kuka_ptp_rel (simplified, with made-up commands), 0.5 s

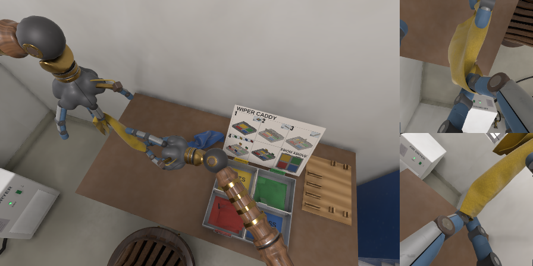R joints 71 47 -106 119 102 -47 30, 514 38 354, 0 96 -29, 100 0 0, 0, tips 0 -4 181, 115 0 177, -1 11 184, -115 0 177. L joints 50 92 -78 129 99 -98 139, 516 166 519, 0 1 -100, -51 -86 -1, 0, tips 0 9 179, 115 0 178, -10 -3 180, -116 0 177. Torso joints 590. Base. Camera 257 -259 1090, 45 15 -88, 31 -95 0

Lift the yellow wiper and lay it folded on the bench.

R: PTP_REL {A1 -8.80, A2 13.75, A3 5.10, A4 7.07, A5 -12.58, A6 -2.09, A7 24.68}
L: PTP_REL {A1 2.60, A2 -0.40, A3 -0.34, A4 0.56, A5 -0.36, A6 0.18, A7 1.30}
L: GRIP(0.6)
SET_torso({t1 0.9})
